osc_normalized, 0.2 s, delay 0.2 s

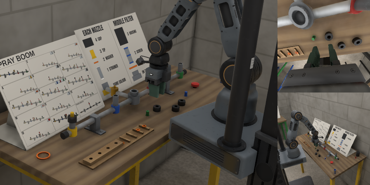R 363 82 90, 0 -1 -100, 22 -98 1, 29. Base. Camera -771 1222 798, 67 -62 -41, -66 -75 5

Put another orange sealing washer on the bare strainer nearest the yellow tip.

[-0.130, 0.245, -0.042, 0.000, 0.000, 0.000, 0.39, 0.000, 0.000, 0.000]
